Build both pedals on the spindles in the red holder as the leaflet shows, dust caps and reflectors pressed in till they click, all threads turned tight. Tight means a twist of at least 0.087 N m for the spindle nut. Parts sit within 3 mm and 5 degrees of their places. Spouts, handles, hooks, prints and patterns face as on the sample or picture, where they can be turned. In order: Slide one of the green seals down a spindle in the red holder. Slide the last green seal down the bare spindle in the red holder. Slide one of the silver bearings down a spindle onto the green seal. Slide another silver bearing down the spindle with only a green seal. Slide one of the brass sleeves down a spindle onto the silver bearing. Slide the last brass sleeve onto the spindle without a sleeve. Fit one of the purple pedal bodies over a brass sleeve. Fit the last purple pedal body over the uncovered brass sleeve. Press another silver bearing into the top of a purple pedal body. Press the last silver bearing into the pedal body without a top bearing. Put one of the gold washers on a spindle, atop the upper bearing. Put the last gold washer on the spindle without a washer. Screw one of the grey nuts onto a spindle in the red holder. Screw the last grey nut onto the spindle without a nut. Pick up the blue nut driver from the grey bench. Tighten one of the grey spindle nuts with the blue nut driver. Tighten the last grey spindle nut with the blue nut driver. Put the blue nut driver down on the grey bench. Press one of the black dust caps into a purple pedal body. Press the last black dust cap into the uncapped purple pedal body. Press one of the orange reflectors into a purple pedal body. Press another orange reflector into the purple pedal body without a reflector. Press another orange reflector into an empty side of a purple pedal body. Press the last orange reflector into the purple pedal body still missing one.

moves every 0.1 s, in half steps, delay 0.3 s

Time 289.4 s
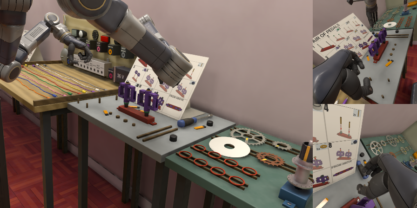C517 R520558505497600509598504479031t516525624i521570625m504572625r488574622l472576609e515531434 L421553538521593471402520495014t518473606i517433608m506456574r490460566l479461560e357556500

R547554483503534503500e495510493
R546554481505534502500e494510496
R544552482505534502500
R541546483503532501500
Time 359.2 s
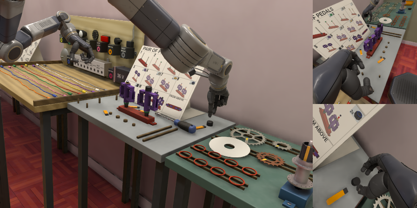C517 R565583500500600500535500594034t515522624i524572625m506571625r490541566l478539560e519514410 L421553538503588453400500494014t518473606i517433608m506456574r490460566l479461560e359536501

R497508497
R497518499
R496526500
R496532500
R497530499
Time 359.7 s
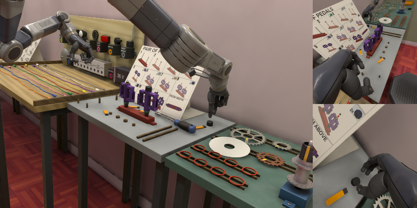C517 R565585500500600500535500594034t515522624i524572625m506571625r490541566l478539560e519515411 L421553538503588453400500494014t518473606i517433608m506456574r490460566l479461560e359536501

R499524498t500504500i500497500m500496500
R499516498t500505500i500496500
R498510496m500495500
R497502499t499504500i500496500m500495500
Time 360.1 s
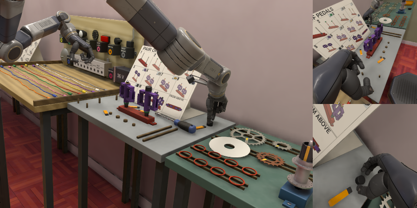C517 R565591501500600500535500594034t515522624i524572625m506571625r490541566l478539560e517517414 L421553538503588453400500494014t518473606i517433608m506456574r490460566l479461560e359536501

Rt499504500i500496500m500495500
Rt500504500m500495500
Rt500499500i500496501m500501500
Ri500496501
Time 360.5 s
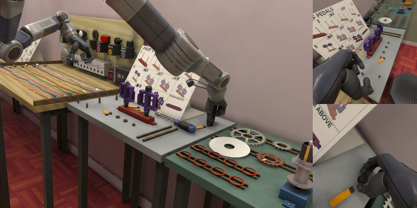C517 R565594501500600500535500594024t515527624i524567625m506565625r490541566l478539560e516517414 L421553538503588453400500494014t518473606i517433608m506456574r490460566l479461560e359536501

Ri500495500
Ri500493500
Rt500502500i500497500m500499500
Rt501509498i499497499m500497499r500500499l501500499
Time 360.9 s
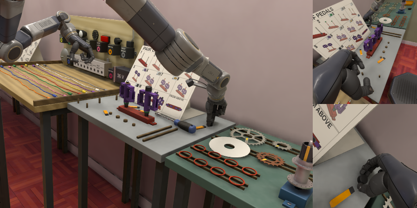C517 R565593501500600500535500594022t515527625i524562626m506566625r490541566l478539560e516517414 L421553538503588453400500494014t518473606i517433608m506456574r490460566l479461560e359536501

R499496498t501514497i499496498m500495498r500500497l501501497
R497492499
R493484499t501512497i499492497m500495498r500500497
R485474495t502514496i498491497m500493498r500500497l501500498
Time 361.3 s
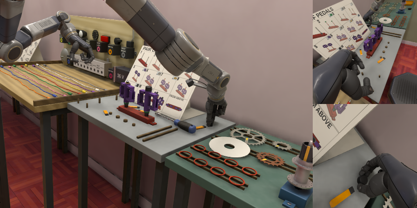C517 R565593501500600500535500594020t515528625i524560626m506564625r490541566l479539559e516517414 L421553538503588453400500494014t518473606i517433608m506456574r490460566l479461560e359536501

R471458492500502500500t502515496i498490497l501500498
R454444493500504500500i498491497r500500497l500500498e508494456
R439434493500506500500t502517495m499493497r500500497l500500498
R430426492501508502500t503519494i498490496m499492497l500500498
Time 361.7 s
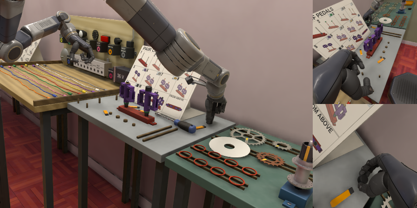C517 R563589500500600500535500594018t515529624i524560626m507564625r490540562l479540556e517517409 L421553538503588453400500494014t518473606i517433608m506456574r490460566l479461560e359536501

R425422492499508503500t503521493i497489496m499491496r500501497l500501498
R424422494498506501500t503522493i497488496l500501498
R424422494500506500500r500501498e499498483
R423422492501508502500r500501498l500501499e503496490
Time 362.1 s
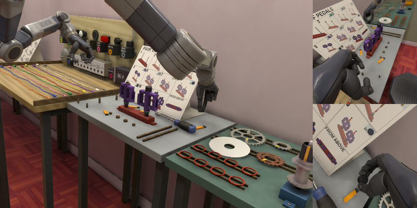C517 R549574499500600501540499592017t515529624i524560626m506563625r490540559l479540553e516518399 L421553537503588453400500494014t518473606i517433608m506456574r490460566l479461560e359536501

R422426493499508503500e504496500
R419434497498506501500
R413448503498506501500
R407464510500508500500
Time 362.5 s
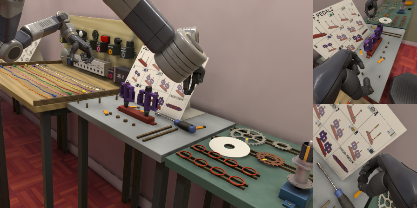C517 R533557498501600501545499589017t515530624i524560626m506563625r490542557l478541552e516518396 L421553538503588453400500494014t518473606i517433608m506456574r490460566l479461560e359536501

R401480517500508500500e496508547
R397494523498506501500e494508559
R400504530499506503500e488510570
R406512539501506502500e482510577
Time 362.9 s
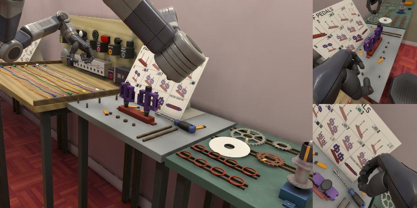C517 R514547499501600501550499586017t515530624i524560626m506563625r490542556l478541551e515519403 L421553538503588453400500494014t518473606i517433608m506456574r490460566l479461560e359536501

R410518550500508500500e477504585
R417522556500508500500t502515496i499490497m500494498r500501499l500500499e472500589
R427522554500506500500e470498579
R440520548502504499500e471496566
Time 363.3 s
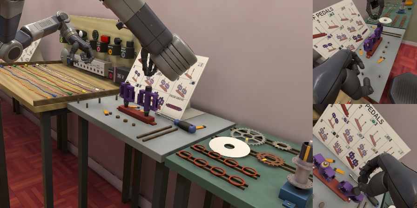C517 R493549507500600500555500584017t515530624i524560626m506563625r490542556l478541551e512521420 L421553538503588453400500494014t518473606i517433608m506456574r490460566l479461560e359536501

R458514534502504499500
R475508519
R488502507
hold
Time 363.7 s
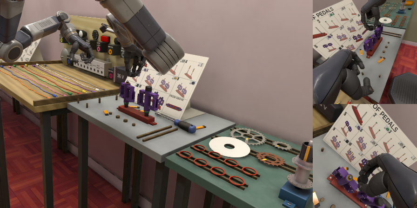C517 R478554519501600500558500581018t515529624i525560626m506563625r490543556l478541551e506520434 L421553538503588453400500494014t518473606i517433608m506456574r490460566l479461560e359536501

hold
hold
R500502496503500501500
R500506494
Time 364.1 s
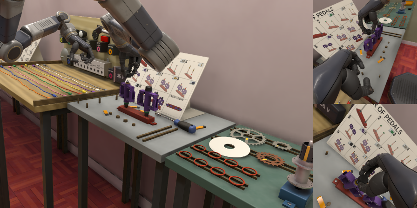C517 R475554521501600500559500581018t515529624i525560626m506563625r490543555l478541550e505520436 L421553538503588453400500494014t518473606i517433608m506456574r490460566l479461560e359536501

R500510494504500500500
R500514494504500500500
R500516496
R501516497
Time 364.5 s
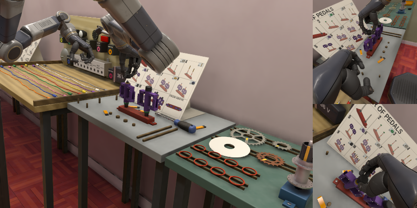C517 R475556520500600502559498581018t515529624i525560626m506563625r490543555l478541550e504521434 L421553538503588453400500494014t518473606i517433608m506456574r490460566l479461560e359536501

R501516497
R498514496
R498510496
R501506497
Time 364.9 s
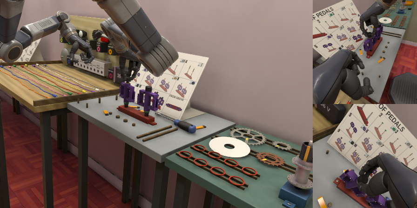C517 R475560520500600503559498581018t515529624i525560626m506563625r490543555l478541550e504523432 L421553538503588453400500494014t518473606i517433608m506456574r490460566l479461560e359536501

hold
Rt503517495i497490496
Rt503519494i497489495m500493497
Rt503521493i497488495m500492497
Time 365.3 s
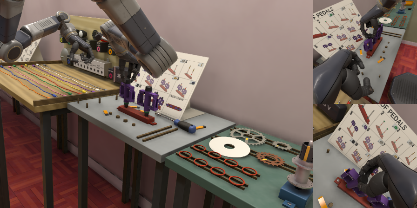C517 R475561520500600503559498581017t515529624i525560626m506563625r490543555l478541550e503524432 L421553538503588453400500494014t518473606i517433608m506456574r490460566l479461560e359536501

Rt503526490i497485494m500490496l501500501
Rt505538483i496479491m500484493r500500501
Rt506540481i496478490m499483492
R501502497i497477490m499482492
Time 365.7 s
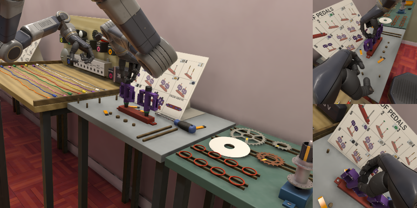C517 R475561520500600503559498581017t515529624i523560625m506563625r490543555l478541551e503524432 L421553538503588453400500494014t518473606i517433608m506456574r490460566l479461560e359536501

R501506497t505540480m499483492r499501499
R500508496
R498512496t501539481i492484492m500483492
R501514497i492489494m501480490
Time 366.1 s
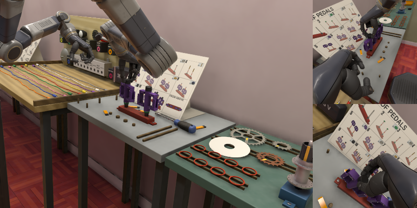C517 R475561520500600503559498581013t518531624i528555624m505562624r490543556l478541551e503524432 L421553538503588453400500494014t518473606i517433608m506456574r490460566l479461560e359536501

Rt500536482i493487493m501479490
R507510495
R508504494
R510498492t499530485i499487495m497476489
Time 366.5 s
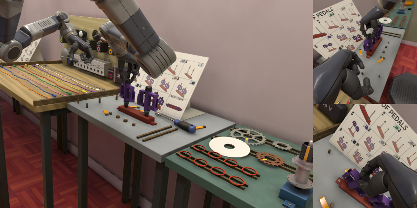C517 R474562520500600504559497581011t516534623i523554624m508565625r489543556l478541551e503524432 L421553538503588453400500494014t518473606i517433608m506456574r490460566l479461560e359536501

R509494490500500500500t500530484i499486494m498479491
R509494490500494500500e511492495
R506496493500486500500t498532483m496478490
R504498494499482498500
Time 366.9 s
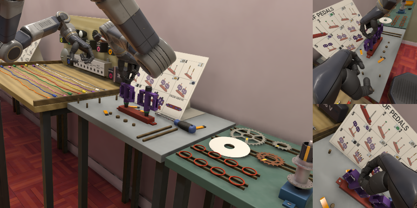C517 R474562521500600503558498581001t522540622i524549622m509563625r489543556l478541551e503524432 L421553538503588453400500494014t518473606i517433608m506456574r490460566l479461560e359536501

R504500494499482498500t498533482i493488494m497477489
R504500494500488500500i492486494
Ri491484493
Ri490482492m505483492
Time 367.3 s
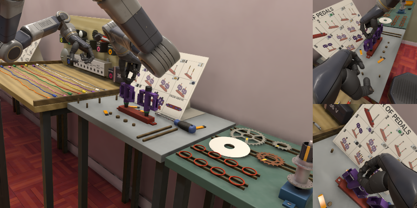C517 R475561520500600503548497588000t524543621i528551624m501559624r489543556l478541551e505523429 L421553538503588453400500494014t518473606i517433608m506456574r490460566l479461560e359536501

Ri490480491
Rt497525485i491481491
Rt496516492i493488494m504489493r500499502l500500501
Rt492494501i498502498m504501498r500498506l501498503
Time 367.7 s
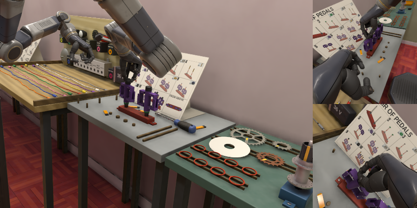C517 R475561521500600503546497588000t525547620i528554625m501557624r489543556l478541551e506522429 L421553538503588453400500494014t518473606i517433608m506456574r490460566l479461560e359536501

Rt490477505i501511500m503512501l501498507
Rt489476504i500513500m502513501
Rt489476504m502513501r500500502
Rt492484501i500506500m501506500r500500502l500500502
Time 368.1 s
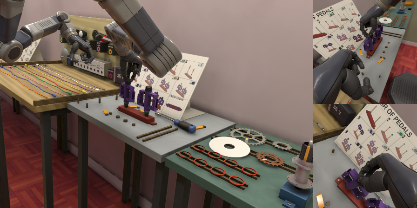C517 R475561521500600504546497588000t524545620i524558625m505560624r490541561l479540555e506522429 L421553538503588453400500494014t518473606i517433608m506456574r490460566l479461560e359536501

Rt498496500m500501500
Rt501501500r500500502l500500501
Rm500498500
hold
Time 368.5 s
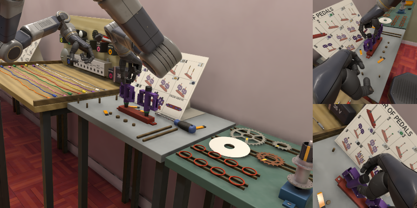C517 R475562520500600503547497588036t513520624i524569625m507572625r490541563l478539559e506523429 L421553538503588453400500494014t518473606i517433608m506456574r490460566l479461560e359536501

R498498496r500499501
Rt500501500
Rr500499501
hold
hold
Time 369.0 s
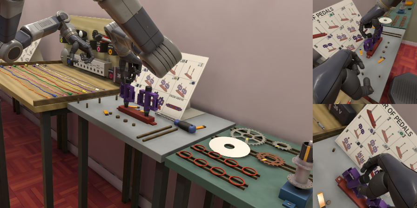C517 R475561520500600503547497588031t515524624i524570625m507570625r490540566l478539559e506523429 L421553538503588453400500494014t518473606i517433608m506456574r490460566l479461560e359536501

R499498498
R499490498
R501482497
R501478497
R499480498
R499486498
hold
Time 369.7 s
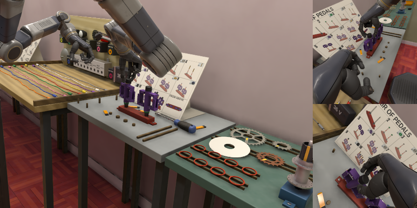C517 R475559520500600503547497588031t515524624i524570625m507570625r490540566l478539559e506522430 L421553538503588453400500494014t518473606i517433608m506456574r490460566l479461560e359536501

hold
hold
hold
R503500497497500499500t500498500i500502500m500502500
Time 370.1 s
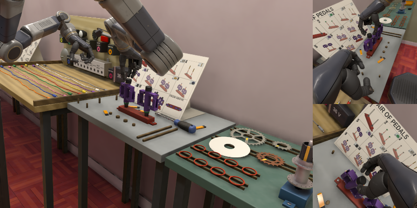C517 R475557520500600503547497588031t515524624i524570625m507570625r490540566l478539559e506521430 L421553538503588453400500494014t518473606i517433608m506456574r490460566l479461560e359536501

R506502498496500500500
R504506498t500498500i500502500
R502512499498500501500
R501512497
R498508496
R499504498
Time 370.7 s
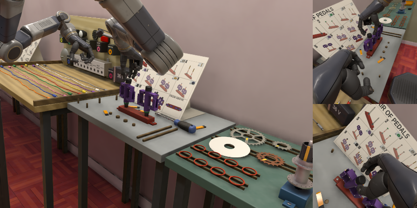C517 R476558520500600501547499588035t515522624i524572625m507572625r490540566l478539559e506521431 L421553538503588453400500494014t518473606i517433608m506456574r490460566l479461560e359536501

hold
hold
Rt500504500i500496500m500496500
Rt500505500i500495500
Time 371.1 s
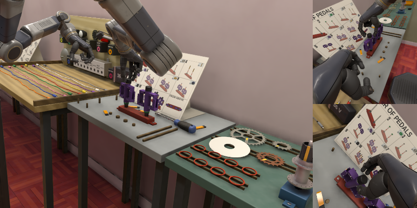C517 R476560520500600500547500588035t515522624i524572625m507572625r490540566l478539559e506522430 L421553538503588453400500494014t518473606i517433608m506456574r490460566l479461560e359536501

Ri500495500m500496500
Rt500504500i500495500m500496500
Rt500504500i500495500m500496500
Ri500495500m500496500
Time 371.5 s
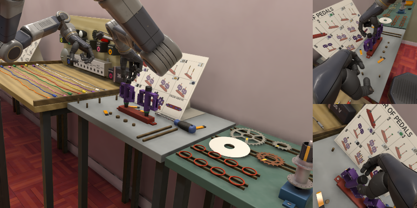C517 R476560520500600500547500588027t515526624i524568625m507568625r490540566l478539559e506522431 L421553538503588453400500494014t518473606i517433608m506456574r490460566l479461560e359536501

Rt500499500i500494500m500498500
Ri500494500m500501500
R500500496i500494500m500501500
Ri499494500
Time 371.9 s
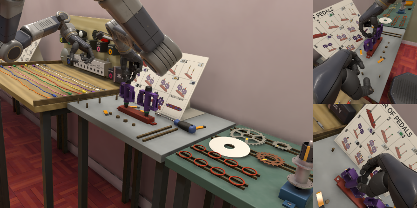C517 R476560520500600500547500588021t515528624i524562626m507565625r490540566l478539559e506522430 L421553538503588453400500494014t518473606i517433608m506456574r490460566l479461560e359536501

Rt501507499i499498499m500496499
Rt501512497i499496498m499494498r500500497l501500497
hold
Rt501512498i499494498m500495499r500500497
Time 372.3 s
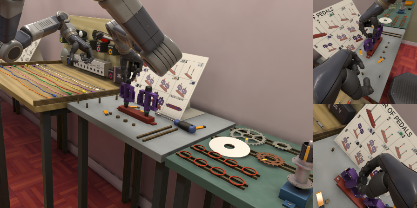C517 R476560520500600500547500588020t515526624i524557626m507565625r490540566l478539559e506522430 L421553538503588453400500494014t518473606i517433608m506456574r490460566l479461560e359536501

Rt501513497i498493497m500493498r500500497l501501498
Rt501515496i498492497m500492497l501501498
Rr500500497l500500498
Rr500501497l500500498
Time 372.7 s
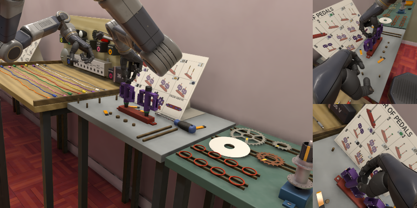C517 R476560520500600500547500588017t515529624i524558625m506564625r490540562l479540556e506522430 L421553538503588453400500494014t518473606i517433608m506456574r490460566l479461560e359536501

Rl500500498
hold
Rr500501498l500501498
hold
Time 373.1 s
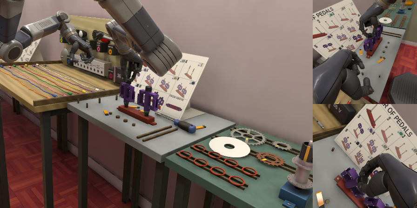C517 R476560520500600500547500588016t515529624i524557625m506564625r490541559l479540553e506522430 L421553538503588453400500494014t518473606i517433608m506456574r490460566l479461560e359536501

hold
R499494498t500514496r500501499l500501499
R499488498
R497480499500500496500e508486514
R497474497501500491500
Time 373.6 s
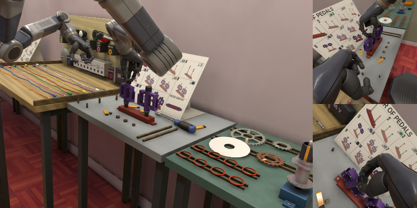C517 R476560520500600500547500588016t515529624i524557625m506564625r490542557l478541552e506522430 L421553538503588453400500494014t518473606i517433608m506456574r490460566l479461560e359536501

R495476498502500488500
R493482499503500486500
R495490498
hold
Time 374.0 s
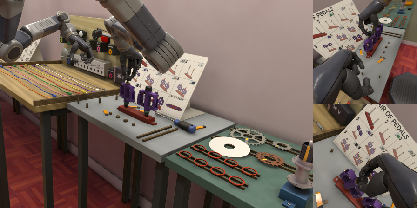C517 R476556520504600501547497588016t515529624i524557625m506564625r490542556l478542551e507519434 L421553538503588453400500494014t518473606i517433608m506456574r490460566l479461560e359536501

hold
hold
hold
R499502498498500496500
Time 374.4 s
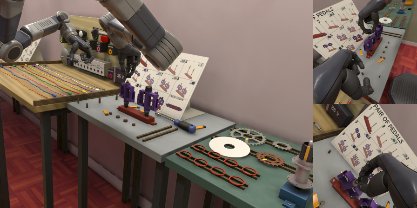C517 R475554520509600502546494588016t515529624i524557625m506564625r490542556l478542551e507519435 L421553538503588453400500494014t518473606i517433608m506456574r490460566l479461560e359536501

R497506499497500493500
R495510498494500492500
R495514498494500492500
R497516499497500493500
R499516498
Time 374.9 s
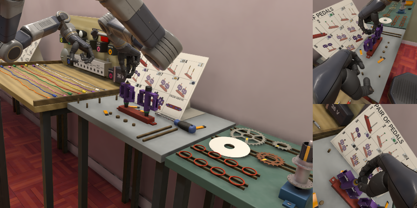C517 R475555520513599500546494589016t515529624i524557625m506564625r490542556l478542551e506518437 L421553538503588453400500494014t518473606i517433608m506456574r490460566l479461560e359536501

R498516496
R498514496
R499510498
R499506498
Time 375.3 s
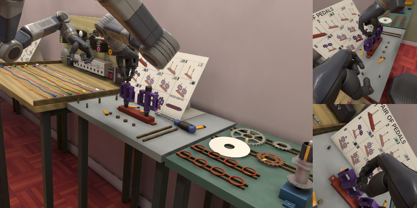C517 R474559521517599497546494589016t515529624i524557625m506564625r490542556l478542551e505519438 L421553538503588453400500494014t518473606i517433608m506456574r490460566l479461560e359536501

hold
hold
Rt501511497i499495499m500494498
Rt500504499i500498499m500498499
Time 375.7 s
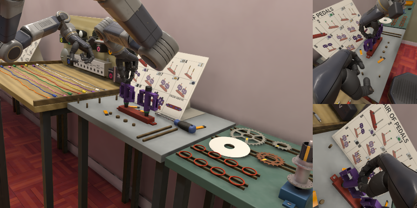C517 R474561521517599498546494589016t514529624i524557625m506564625r490542556l478542551e504519437 L421553538503588453400500494014t518473606i517433608m506456574r490460566l479461560e359536501

Rt500499500i500501500m500501500
Rt500498500i500502500m500502500
Rt500497500i500504500m500503500
Rt500496500i500504500m500504500
Rt501496500i500509500m500504500r500499502l501498502
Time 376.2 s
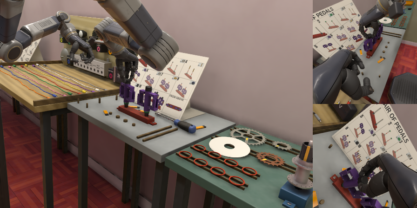C517 R474561521517599498546494589019t514527624i524558625m506565625r490542556l478542551e504519438 L421553538503588453400500494014t518473606i517433608m506456574r490460566l479461560e359536501

Rt501499500m500502500r500498506l500499503
Rt501501500r500500505l501498506
Rr500499503l500499504
Ri500501500r500500502
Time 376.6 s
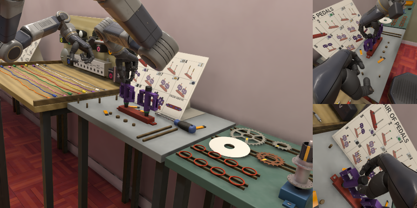C517 R474561521517599498546494589029t514523624i524565625m506569625r490542557l478541552e504519437 L421553538503588453400500494014t518473606i517433608m506456574r490460566l479461560e359536501

Rr500500502l500500502
Rr500500502
R501492497r500500502
R500484496t500503500i500497500m500496500r500499503l501500502
R500480496502500504500t501509498i499495499m500496499r500499501l501500501
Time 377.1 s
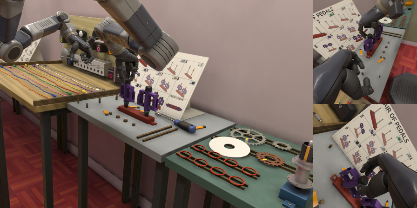C517 R474561521517599498546494589029t515525624i524569625m506569625r490541563l478539557e504519437 L421553538503588453400500494014t518473606i517433608m506456574r490460566l479461560e359536501

R503480497502500510500t500503500i500497500m500497500r500500501l500500501e511494495
R507486495502502516500t500503500i500496500m500495500
R507492495504502520500t500501501i500497501
R504496494503500518500t500503500i500496500m500495500
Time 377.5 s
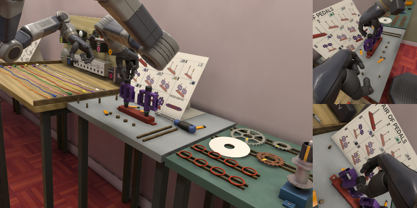C517 R474558520515599498546495589021t515530624i524565625m506566625r490540565l479539559e505519437 L421553538503588453400500494014t518473606i517433608m506456574r490460566l479461560e359536501

R504498494501500513500t500503500i500495500m500495500
Rt500504500i500494500m500495500
R499498498501500502500i500495500m500495500
Rt500504500i500494500m500495500
